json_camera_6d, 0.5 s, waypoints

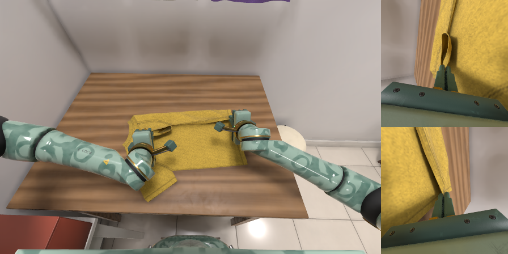R 164 -32 634, -6 -33 94, -5 -94 -33, 2. L -144 32 574, -7 -33 94, 6 94 34, 3. Base. Head 0 54. Camera 561, 0 -58 -81
{"right": {"position": [0.164, -0.032, 0.634], "rotation": [-0.997, 0.071, -0.039, -0.054, -0.941, -0.334], "gripper": 0.002}, "left": {"position": [-0.144, 0.032, 0.574], "rotation": [0.996, -0.080, 0.048, 0.059, 0.939, 0.338], "gripper": 0.003}, "base": [0.000, 0.000, 0.000], "head": [0.002, 0.951]}

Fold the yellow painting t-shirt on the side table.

{"right": {"position": [0.165, -0.026, 0.633], "rotation": [-0.997, 0.071, -0.039, -0.054, -0.941, -0.334], "gripper": 0.003}, "left": {"position": [-0.143, 0.045, 0.574], "rotation": [0.996, -0.080, 0.048, 0.059, 0.939, 0.338], "gripper": 0.004}, "base": [0.000, 0.000, 0.000], "head": [0.002, 0.951]}
